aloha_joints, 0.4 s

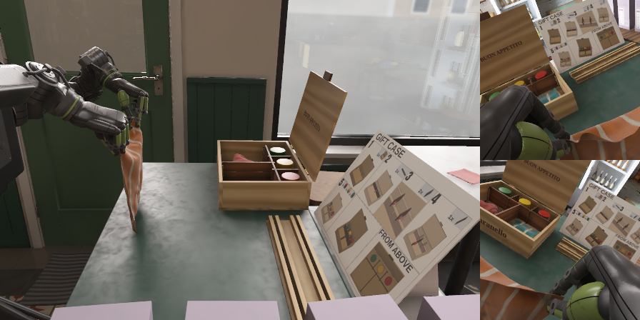R joints 131 39 -102 130 76 -65 97, 407 -34 1038, 13 27 -96, 98 12 16, 0, tips 16 39 125, 19 53 126, 6 45 63, -10 43 56, -22 42 51. L joints 83 68 -50 133 80 -76 65, 408 177 1039, 13 -36 -92, -98 10 -18, 0, tips 13 -39 125, 17 -50 125, 6 -45 62, -10 -43 56, -22 -42 51. Torso joints 310. Base. Camera 614 -832 1347, 9 92 -38, 100 -8 4
[1.448, 1.195, -0.879, 2.329, 1.390, -1.319, 1.138, 0.00, 0.013, -0.039, 0.125, 0.017, -0.050, 0.125, 0.006, -0.045, 0.062, -0.010, -0.043, 0.056, -0.022, -0.042, 0.051, 2.281, 0.677, -1.779, 2.264, 1.325, -1.127, 1.689, 0.00, 0.016, 0.039, 0.125, 0.019, 0.053, 0.126, 0.006, 0.045, 0.063, -0.010, 0.043, 0.056, -0.022, 0.042, 0.051, 0.310, 0.000, 0.000, 0.000]

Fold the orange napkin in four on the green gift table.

[1.385, 1.204, -0.907, 2.331, 1.324, -1.261, 1.130, 0.00, 0.017, -0.060, 0.118, 0.021, -0.032, 0.118, 0.006, -0.045, 0.062, -0.011, -0.043, 0.056, -0.021, -0.042, 0.051, 2.226, 0.671, -1.810, 2.270, 1.239, -1.111, 1.719, 0.00, 0.017, 0.061, 0.117, 0.020, 0.033, 0.117, 0.006, 0.045, 0.063, -0.010, 0.044, 0.056, -0.022, 0.042, 0.051, 0.310, 0.000, 0.000, 0.000]
